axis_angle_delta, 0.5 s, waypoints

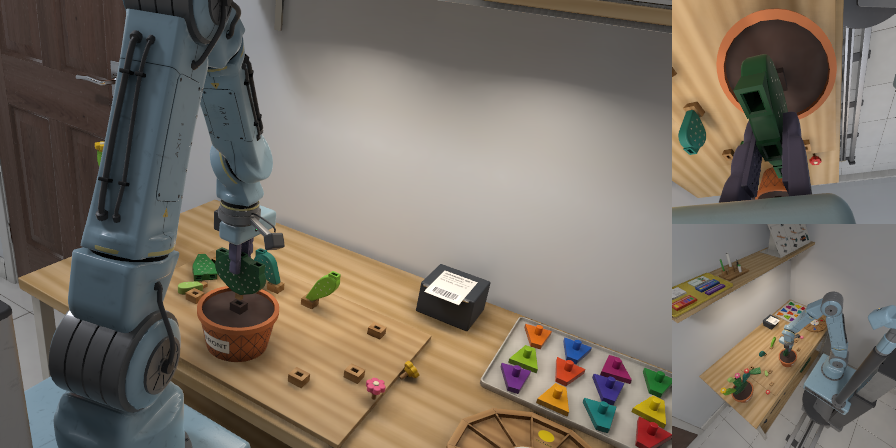R 387 100 940, -1 0 -100, -100 0 1, 17. Camera -291 -461 1439, 79 44 -42, 52 -85 10

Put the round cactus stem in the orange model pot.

position: -0.1 0.0 -1.2; rotation: -0.64 -0.74 -0.20 0.7; gripper: 0.0
